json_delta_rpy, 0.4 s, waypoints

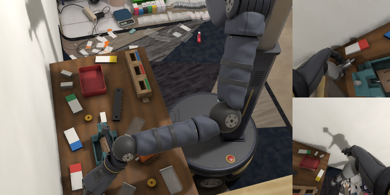R 542 6 403, 0 0 -100, 100 0 0, 96, tips 15 -12 123, 21 106 124, 4 106 125, -13 107 122, -28 104 102. L 518 571 20, 0 0 -100, -87 -48 0, 21, tips 15 -28 124, 23 -65 125, 6 -65 125, -10 -43 56, -22 -42 51. Camera 360 993 1029, 0 -62 -79, -100 1 -1

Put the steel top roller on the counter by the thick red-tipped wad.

{"right": {"position": {"x": -0.2, "y": -0.2, "z": 0.0}}, "left": {"position": {"x": -0.7, "y": -0.2, "z": -1.1}, "grip": 0.27, "thumb": {"thumb_x": -0.1, "thumb_y": 3.0, "thumb_z": 0.2}, "index": {"index_x": 0.0, "index_y": -1.6, "index_z": 0.0}, "middle": {"middle_x": 0.3, "middle_y": -2.9, "middle_z": 0.1}, "ring": {"ring_x": -0.1, "ring_y": -0.3, "ring_z": -0.2}, "little": {"little_x": 0.4, "little_y": 0.0, "little_z": 0.0}}}
